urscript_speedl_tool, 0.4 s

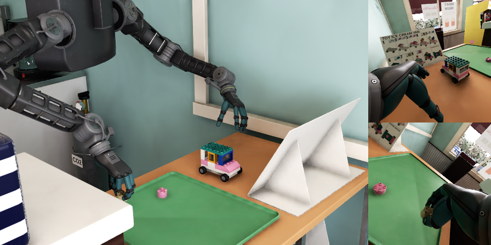R -210 697 1308, 1 100 0, 77 -1 -63, 24, tips 15 27 124, 24 66 125, 6 65 125, -10 42 58. L 150 668 1787, -25 90 -37, -60 16 78, 96, tips 15 12 123, 21 -106 124, 4 -106 126, -12 -106 122. Base. Camera 776, -1 34 94, 100 3 0

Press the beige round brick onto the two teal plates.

speedl(in_tool([0.157, 0.023, -0.042, 0.00, 0.00, -0.61]), a=5) # right
rq_move(231) # right
set_thumb([-0.001, 0.002, -0.002]) # right
set_index([0.000, 0.000, 0.000]) # right
set_middle([0.001, 0.000, -0.002]) # right
set_ring([0.000, 0.001, -0.003]) # right
speedl(in_tool([0.000, 0.000, 0.000, 0.00, 0.00, 0.00]), a=5) # left
rq_move(0) # left
set_thumb([0.000, 0.000, 0.000]) # left
set_index([0.000, 0.000, 0.000]) # left
set_middle([0.000, 0.000, 0.000]) # left
set_ring([0.000, 0.000, 0.000]) # left
set_base([0.000, 0.000, 0.000])
